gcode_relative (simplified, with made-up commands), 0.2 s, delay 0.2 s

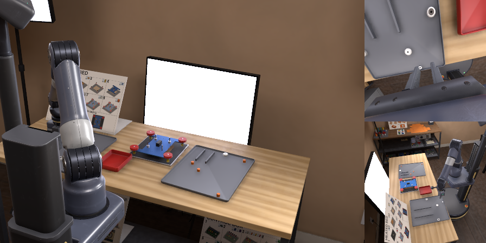R 356 306 95, 1 -1 -100, 6 -100 1, 29. Base. Camera -966 -744 976, 85 33 -42, 37 -93 3

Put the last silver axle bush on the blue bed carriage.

G91 G1 X-4.1 Y4.0 Z-19.1 A0.0 B0.0 C-0.3 S29.1
